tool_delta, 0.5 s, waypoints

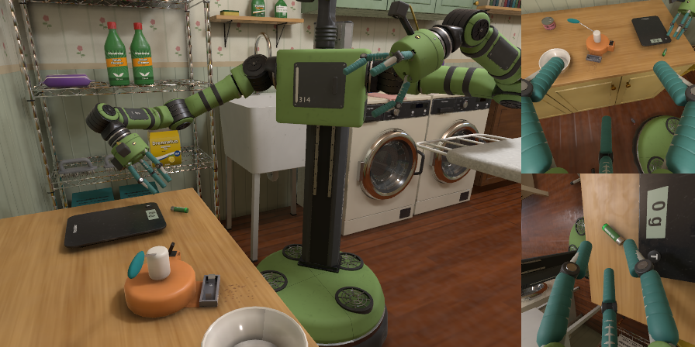R -270 321 857, 64 74 -18, -57 31 -76, 43. L 188 55 648, -86 46 -22, -42 -42 80, 102. Camera 400, 0 32 95, 100 1 0

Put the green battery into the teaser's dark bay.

R496505502503496499500 L500500500500500500500
